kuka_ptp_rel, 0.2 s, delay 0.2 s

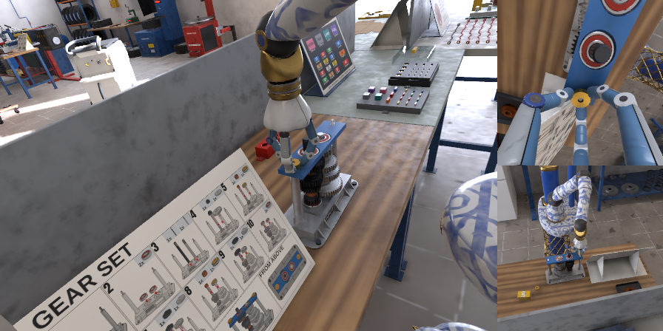R joints -56 41 -62 103 41 62 171, 505 91 209, 0 -1 -100, -98 20 0, 23, tips 0 -19 146, 19 9 146, -15 11 146. Torso joints 584. Base. Camera 230 541 555, 56 -63 -54, -81 -57 -17

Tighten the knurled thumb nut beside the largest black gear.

PTP_REL {A1 -2.35, A2 1.55, A3 -4.81, A4 -0.82, A5 1.98, A6 3.56, A7 -1.54}
GRIP(28.3)
SET_thumb({thumb_x 0.0, thumb_y -2.6, thumb_z -0.3})
SET_index({index_x 0.8, index_y 1.4, index_z -0.6})
SET_middle({middle_x -1.7, middle_y 1.1, middle_z -0.8})
